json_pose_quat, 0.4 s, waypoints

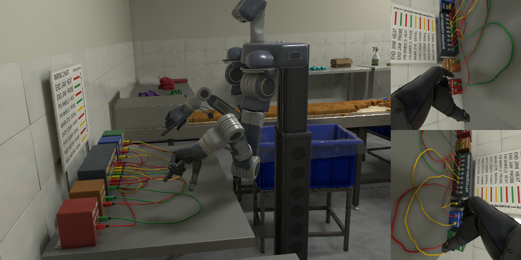R 400 -221 147, 50 -41 -76, 63 77 0, 72, tips 15 -12 123, 15 106 124, 6 43 74, -10 40 66, -22 39 60. L 390 422 144, 49 42 -77, -65 76 0, 71, tips 15 12 123, 15 -106 124, 6 -43 74, -10 -40 66, -21 -39 60. Base. Camera 406 1492 589, -7 -97 -25, -100 8 -5
{"right": {"position": [0.400, -0.221, 0.147], "rotation": [0.323, 0.315, 0.885, -0.116], "gripper": 0.072, "thumb": [0.015, -0.012, 0.123], "index": [0.015, 0.106, 0.124], "middle": [0.006, 0.043, 0.074], "ring": [-0.010, 0.040, 0.066], "little": [-0.022, 0.039, 0.060]}, "left": {"position": [0.390, 0.422, 0.144], "rotation": [0.321, -0.326, 0.881, 0.120], "gripper": 0.071, "thumb": [0.015, 0.012, 0.123], "index": [0.015, -0.106, 0.124], "middle": [0.006, -0.043, 0.074], "ring": [-0.010, -0.040, 0.066], "little": [-0.021, -0.039, 0.060]}, "base": [0.000, 0.000, 0.000]}

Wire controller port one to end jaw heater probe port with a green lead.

{"done": true}
